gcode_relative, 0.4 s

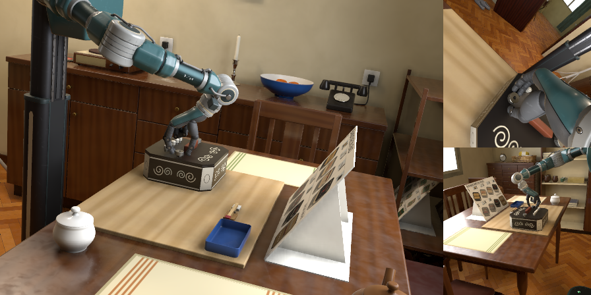R 487 -86 877, 0 0 -100, -94 -34 0, 31, tips 15 23 124, 23 69 125, 6 68 125, -10 42 58, -22 41 52. Base. Camera 1133 -1366 1321, -36 89 -28, 90 41 13

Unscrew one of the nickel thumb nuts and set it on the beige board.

G91 G1 X0.8 Y0.5 Z3.2 A-0.1 B-0.4 C-47.8 S30.8
M100 (index) -0.2 -1.5 0.1
M100 (middle) 1.0 -2.6 -0.5
M100 (ring) 0.1 -1.7 2.5
M100 (little) -0.5 -0.8 2.8
